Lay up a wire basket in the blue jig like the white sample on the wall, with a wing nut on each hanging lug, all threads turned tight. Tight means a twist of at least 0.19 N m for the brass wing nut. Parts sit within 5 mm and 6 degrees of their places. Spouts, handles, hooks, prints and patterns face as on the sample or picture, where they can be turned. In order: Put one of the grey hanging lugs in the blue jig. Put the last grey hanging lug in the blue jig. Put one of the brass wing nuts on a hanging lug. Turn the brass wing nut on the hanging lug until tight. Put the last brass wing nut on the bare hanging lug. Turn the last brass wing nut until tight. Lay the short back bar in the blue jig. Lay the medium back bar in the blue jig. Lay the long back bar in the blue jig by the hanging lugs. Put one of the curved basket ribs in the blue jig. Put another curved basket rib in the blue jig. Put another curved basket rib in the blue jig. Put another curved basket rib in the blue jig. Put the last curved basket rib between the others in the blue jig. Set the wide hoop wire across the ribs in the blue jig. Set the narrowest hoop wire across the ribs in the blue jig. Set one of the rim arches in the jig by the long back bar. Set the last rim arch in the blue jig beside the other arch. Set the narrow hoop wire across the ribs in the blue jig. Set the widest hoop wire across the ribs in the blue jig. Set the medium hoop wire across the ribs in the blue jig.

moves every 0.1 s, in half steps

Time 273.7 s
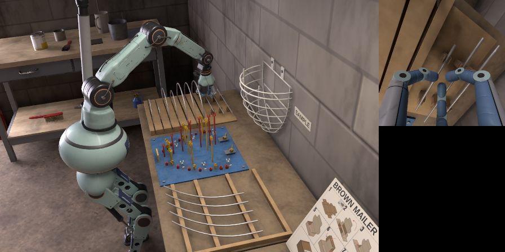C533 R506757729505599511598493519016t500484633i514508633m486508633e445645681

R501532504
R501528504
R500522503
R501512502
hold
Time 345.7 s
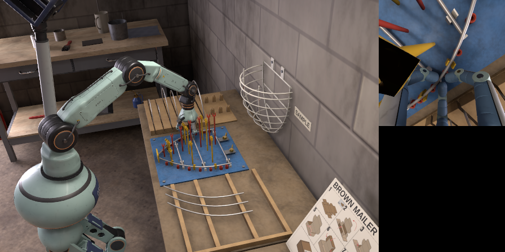C533 R478767648496600492448504585014t500485632i512508633m488508633e425657605

Ri501499500m499499500
hold
Rt500500501
hold
R500498500t500499500i501500500m499501500
R501478502
R501452502500502500500
R502424499502502499500
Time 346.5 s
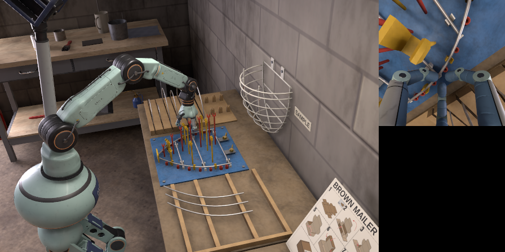C533 R478759648496600493449504586016t500484632i514508633m486508633e424654605

R501404492
R505392476502502499500
R509390461503506500500
R511394440507508500500
R514410423509510499500
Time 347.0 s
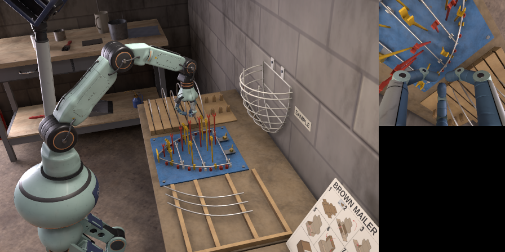C533 R480731637498600498453501588016t500484632i514508633m486508633e417637594

R518428405509512499500
R520446394510512500500
R521462386513514501500
R520476382513516501500
R522488380512516499500
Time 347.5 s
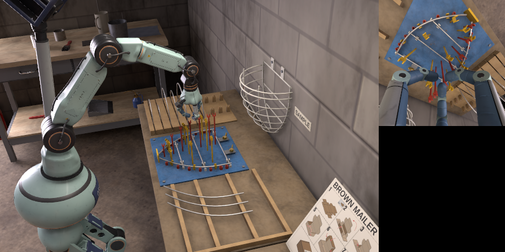C533 R485720608499600509465491593016t500484632i514508633m486508633e412623575

R522498380512514499500
R522506380513514501500
R522514380513514501500
R522518380513516501500
R520524382513516501500
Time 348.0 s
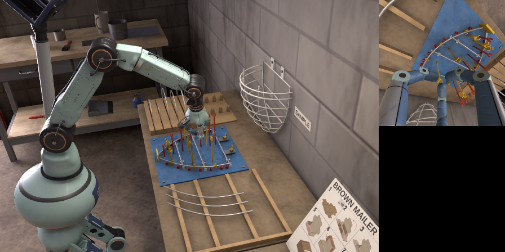C533 R490722576501597522479478595016t500484632i514508633m486508633e413621560

R520528384511514502500
R522532383511514502500
R522536383513514501500
R518540386513514501500
R520542387512514503500
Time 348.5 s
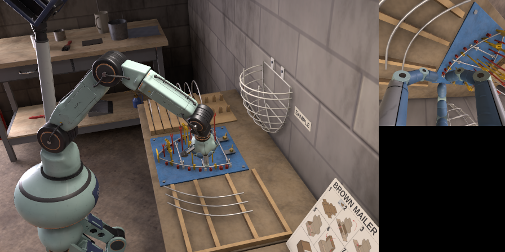C533 R495732544503594534492466594016t500484632i514508633m486508633e421628545

R520546387512514503500
R520548392511512502500
R519552390512512503500
R517558391512512503500
R518562395512512503500
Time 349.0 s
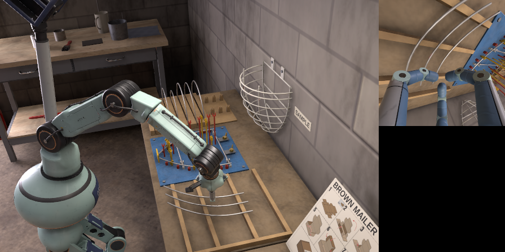C533 R500746514504589545504455589016t500484632i514508633m486508633e430647525

R517560414510512503500
R512558432507510503500
R506550461
R501540484
R500524497
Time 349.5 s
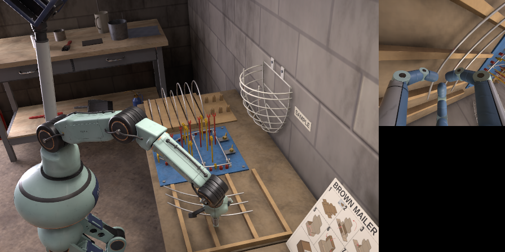C533 R502759502505587549510451586016t500484632i514508633m486508633e434665513

hold
hold
hold
hold
R502510506503500500500
R504522512506500501500
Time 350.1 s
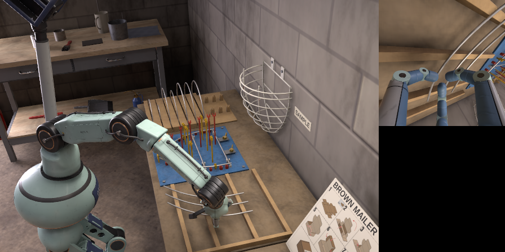C533 R503761503505586550510450586016t500484632i514508633m486508633e435666513

R503528515504500499500
R502526516504500499500
R501522514
R503518510
hold
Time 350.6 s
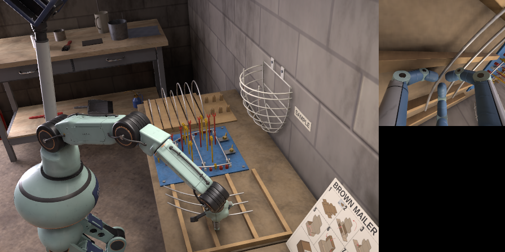C533 R503767506505585552509447585016t500484632i514508633m486508633e436671513

R500502503
hold
R500500500
Rt500505500i495498500m504497500
hold
Rt500505500i495498500m504497500
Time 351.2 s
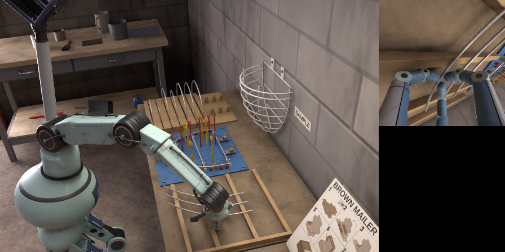C533 R503767506505585552509448585010t500487633i511507633m488507633e436671513

Rt500499500i495497500m505497500
hold
Ri495496499m505497499
Rt500501500i498498499
Rt500504498i496497496m504497496
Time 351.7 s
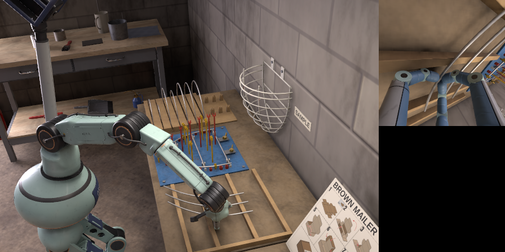C533 R503767507505585552509448585005t500486633i507505634m493505634e436671513

Rt500507496i492495493m508495493
Rt500509494i489493490m510494490
Rm510494491
hold
Rt500504498i494496496m506496496
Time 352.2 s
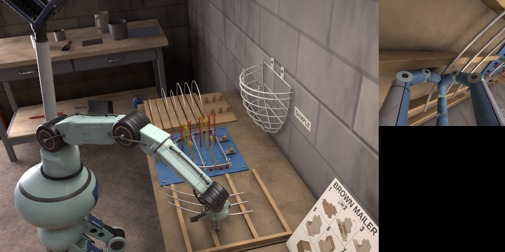C533 R503767506505585552509448585001t500488631i505504632m494504631e436671513

Rt500503499i496497498m504497498
hold
R500500500t500503499i496497497
R501494502500500503500
R501486502
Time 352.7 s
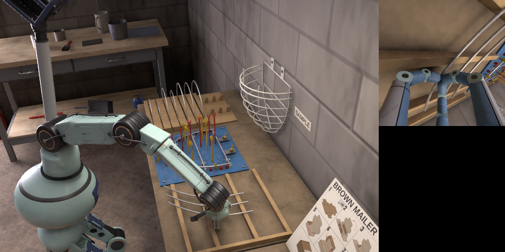C533 R503766507504585552510448585002t500488632i506504633m494504632e436671513

R502480503501500504500
R501480504499502506500
R500484507499502506500
R501482509501502504500t500504498i495496496m505497496
R502472506t500504497i494496495m505496495
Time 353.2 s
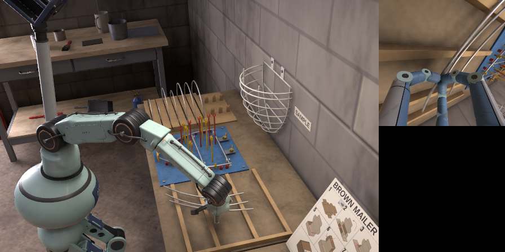C533 R504762508502586552513448585002t500488632i506504633m494504632e436669515

R501456504t500505497m506496495
R495440521497500500500i493495494
R491430546493500497500t500506496i492495493m507495494
R485434575491498494500i492494492m508495493
R482442597488496494500t500507496i491494492m509494493
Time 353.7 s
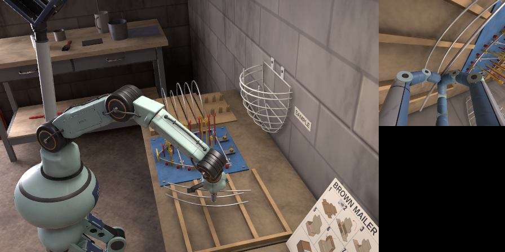C533 R502745521504588547511453587002t500488632i506504633m494504632e432651523

R480450606485494493500i490493491m509494492
R480456608485494493500t500507495m510494492
R478460612487496492500
R477462615487496492500
R477466615485494493500
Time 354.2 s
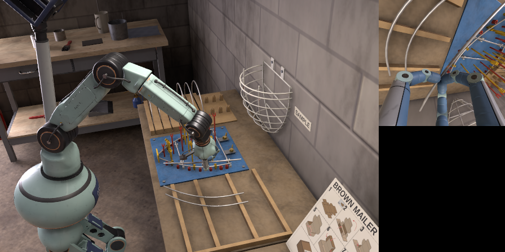C533 R496734551509593535504465594001t500488632i506504633m494504632e421629543

R478470617485494493500
R478472617485496493500
R478476617485496493500
R477484615486494495500
R478492610486494495500
